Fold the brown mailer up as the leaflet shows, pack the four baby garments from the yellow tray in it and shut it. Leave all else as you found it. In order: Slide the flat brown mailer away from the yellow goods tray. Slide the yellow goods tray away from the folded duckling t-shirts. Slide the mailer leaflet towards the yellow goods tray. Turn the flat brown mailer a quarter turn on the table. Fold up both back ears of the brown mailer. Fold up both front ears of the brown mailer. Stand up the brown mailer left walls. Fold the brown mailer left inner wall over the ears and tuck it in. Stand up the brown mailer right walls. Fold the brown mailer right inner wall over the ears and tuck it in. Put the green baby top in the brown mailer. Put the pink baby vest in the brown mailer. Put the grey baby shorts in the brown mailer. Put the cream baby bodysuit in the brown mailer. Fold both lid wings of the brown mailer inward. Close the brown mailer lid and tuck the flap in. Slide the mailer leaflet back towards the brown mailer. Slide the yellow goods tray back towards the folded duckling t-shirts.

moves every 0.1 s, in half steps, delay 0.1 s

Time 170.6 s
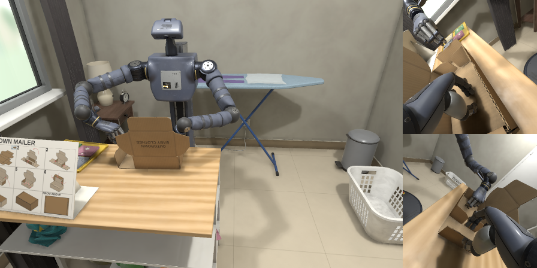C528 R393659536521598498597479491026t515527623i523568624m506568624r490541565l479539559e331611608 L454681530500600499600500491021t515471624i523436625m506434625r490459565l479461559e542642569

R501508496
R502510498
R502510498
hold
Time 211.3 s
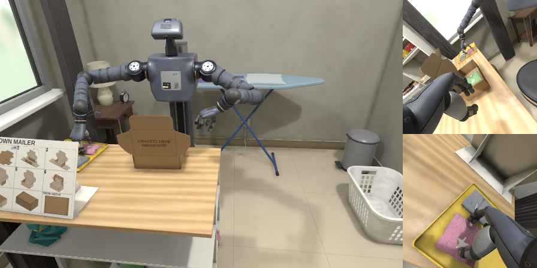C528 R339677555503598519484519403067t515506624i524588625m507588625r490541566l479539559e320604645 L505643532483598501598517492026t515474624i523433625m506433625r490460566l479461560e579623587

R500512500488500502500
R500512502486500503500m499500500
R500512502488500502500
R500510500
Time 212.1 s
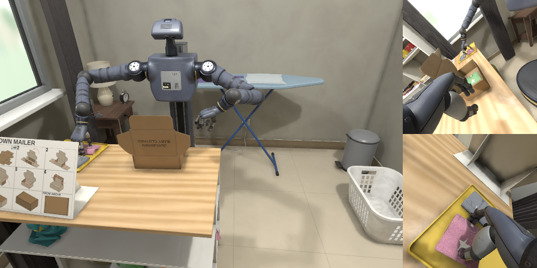C528 R338679554502599512484512402069t514504624i524588625m506588625r490541566l479539559e320604646 L505642532483598501598517492026t515474624i523433625m506433625r490460566l479461560e579623587

hold
Rt501503500
hold
Rt501506500i500496500m501496500
R498506502498500500500t501507500i500495500m500495500
R501502504496500501500m500495500
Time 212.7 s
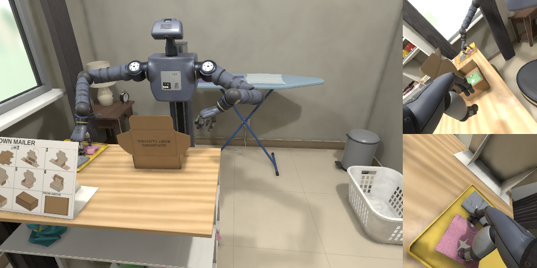C528 R338679554502599512484512402068t514504624i524588625m506587625r490541566l479539559e320604646 L505642532483598501598517492026t515474624i523433625m506433625r490460566l479461560e579623587

R501502506i500495500m500495500
R499504506t500507500i500495500m500495500
R499504506t500507501i500495500m500495500
R501504506i500495500m500495500
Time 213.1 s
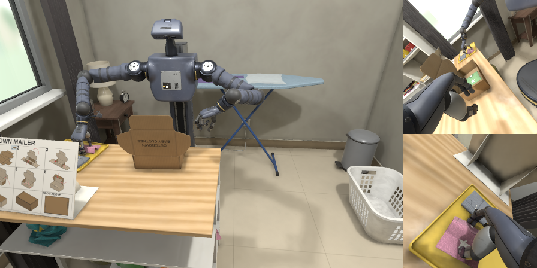C528 R338679556502599511484511402057t515508624i524580625m506580625r490541566l479539559e320603648 L505642532483598501598517492026t515474624i523433625m506433625r490460566l479461560e579623587

R501504506500500500500t500506500i500495500m500495500
R501506506i500495500m500495500
R501506506502500500500t500505500i500495500m500495500
R501506506t500505500i500495500m500495500
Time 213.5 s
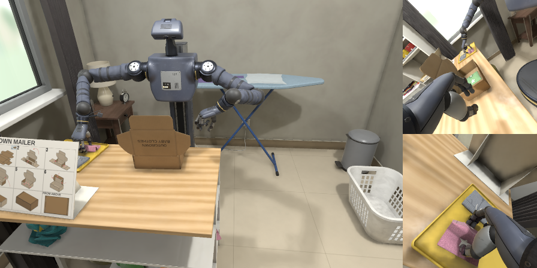C528 R339679557502599511484511402048t515512624i524575625m506575625r490541566l479539559e320602648 L505642532483598501598517492026t515474624i523433625m506433625r490460566l479461560e579623587

R499504506502500500500t501505500i500495500m500495500
R499504508504500499500t501505500i500495500m500495500
R501504506504500499500t500505500i500495500m500495500
R501504506504500499500t500505500i500494500m500495500
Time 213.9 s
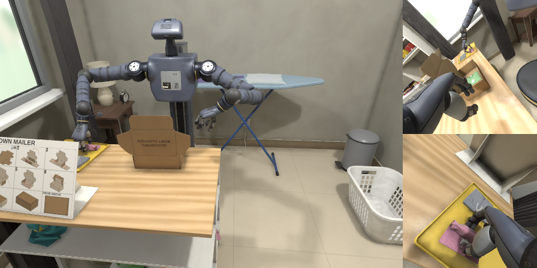C528 R339679558503599514484514402036t515518624i524569626m506569625r490541566l479539559e320602649 L505642532483598501598517492026t515474624i523433625m506433625r490460566l479461560e579623587

R501502506504500499500i500494500m500495500
R501502506504500499500t500504500i500494500m500495500
R501500504504500499500t500504501i500494500m500495500
R501500506504500499500t500504501i500494500m500495500
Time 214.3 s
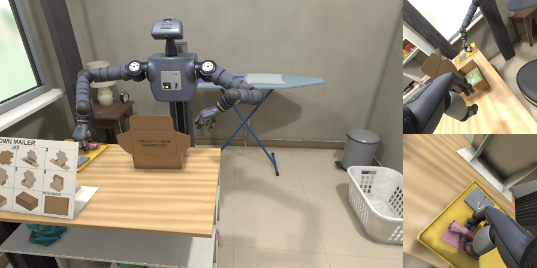C528 R339679559503598518484518403023t515523624i524561626m506562625r490541566l479539559e320602648 L505642532483598501598517492026t515474624i523433625m506433625r490460566l479461560e579623587

R501498506504500499500t500505500i500499499m500495500
R501498506504500499500t501507499i499495499m500497499
Rt502519495i498490497m500492496r500500498l500501498
R500498500t503530489i497484494m499487492r500500497l501500497
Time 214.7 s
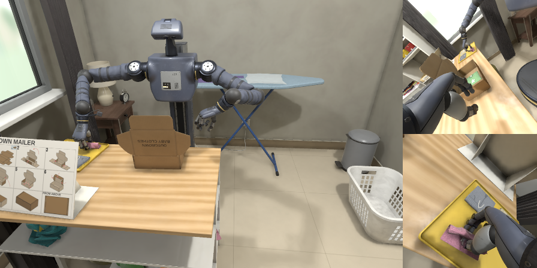C528 R339679561504598521484521404019t515525625i524559626m506559626r490541566l479539559e320602648 L505642532483598501598517492026t515474624i523433625m506433625r490460566l479461560e579623587

Rt503532487i497483492m499485491l501500497
R500498500t504531488i497481492m499484492r500500497l501501497
Rr500500497l501500497
Rt504528489i495483493m498484492l500500498
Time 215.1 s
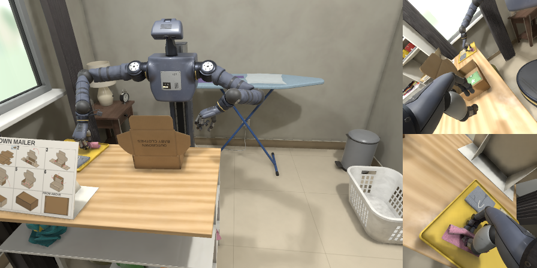C528 R339678561504598521484521404010t514531623i526556625m507558625r490541562l479540556e320602648 L505642532483598501598517492026t515474624i523433625m506433625r490460566l479461560e579623587

Rr500500497l500500498
hold
R500498500
R500490500t505528489i497482492r500501498l500501498
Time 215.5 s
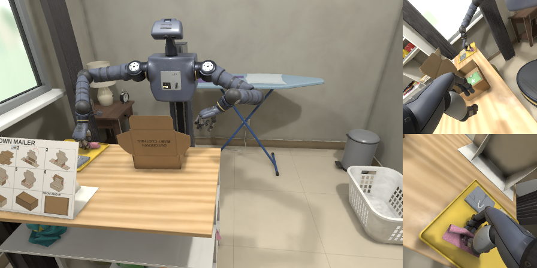C528 R339678561504598521484521404010t514531623i523556626m503557625r490540559l479540553e320602648 L505642532483598501598517492026t515474624i523433625m506433625r490460566l479461560e579623587

R500478500
R500456500
R500434500r500501499l500501499
R500416500
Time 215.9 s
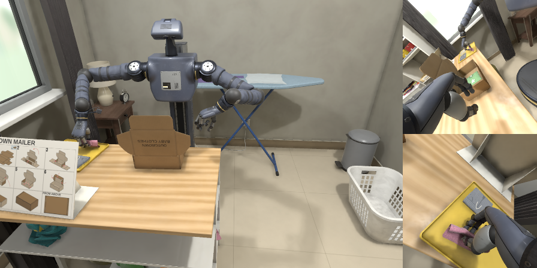C528 R339671561504598521484521404010t514531623i525556626m503557625r490541557l478540551e320599650 L505642532483598501598517492026t515474624i523433625m506433625r490460566l479461560e579623587

R500414500
R500444500r499501499l500501500
hold
hold
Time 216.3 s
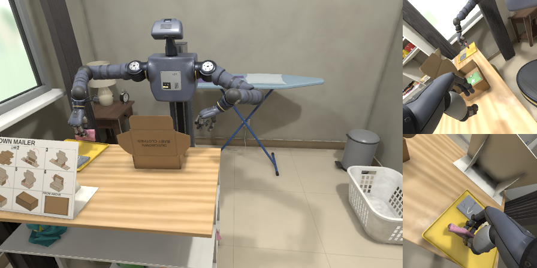C528 R339657561504598520484521403010t514531623i525556626m503557625r490542556l478542551e320597652 L505642532483598501598517492026t515474624i523433625m506433625r490460566l479461560e579623587

hold
R500500500
R502492500
R508458497500494500500
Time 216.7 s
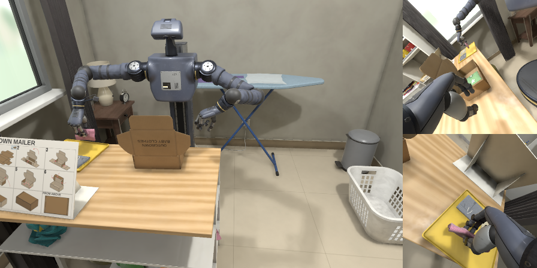C528 R339657561504598521484521404010t514531623i525556626m503557625r490543556l478542551e320597652 L505642532483598501598517492026t515474624i523433625m506433625r490460566l479461560e579623587

R515428493500488500500i495481491m502484491
R530438488498478498500
R544464484495468497500
R549484481495462497500m495486492
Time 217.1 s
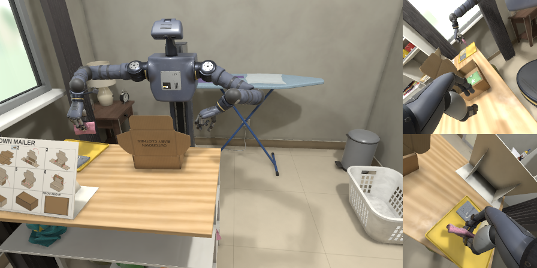C528 R343646559502598520493520402010t515531623i526555625m510557625r490543556l478542551e320597650 L505642532483598501598517492026t515474624i523433625m506433625r490460566l479461560e579623587

R549492481497462496500e499506470
R550496483497464496500
R550496483495464495500m500484491
R550500483495462495500
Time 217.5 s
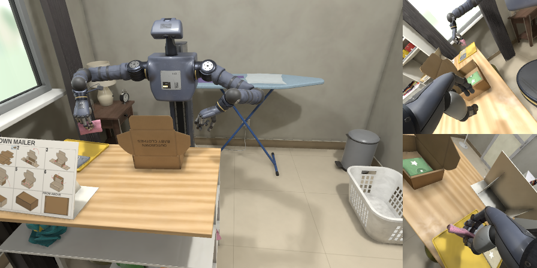C528 R354643555499598517521517404010t514531623i526555625m504557625r490543556l478542551e320599644 L504642532483598501598517492026t515474624i523433625m506433625r490460566l479461560e579622588

R549500481495462497500
R549500481495464497500
R550500483495464495500
R550500483495464495500
